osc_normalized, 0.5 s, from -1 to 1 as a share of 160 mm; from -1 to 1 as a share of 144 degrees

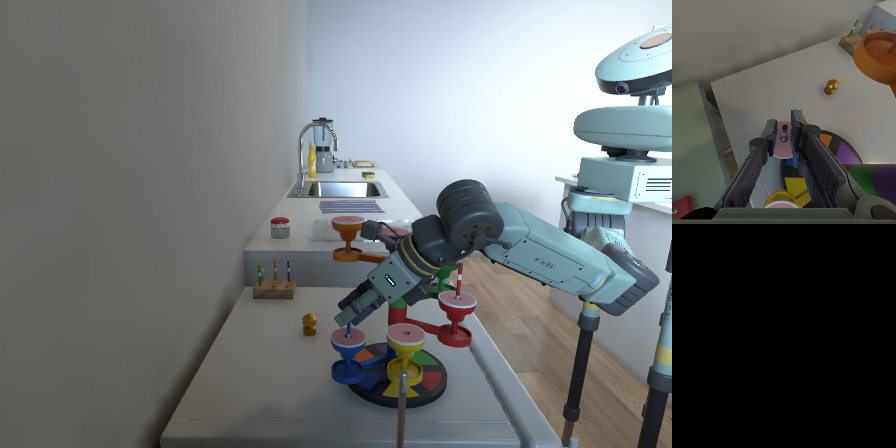R 837 374 995, 59 -36 -73, -50 -87 2, 17. Base. Camera 867 972 1292, -1 -97 -25, -100 1 0

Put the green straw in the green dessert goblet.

[-0.025, -0.001, 0.333, 0.000, 0.000, 0.002, 0.72, 0.000, 0.000, 0.000]
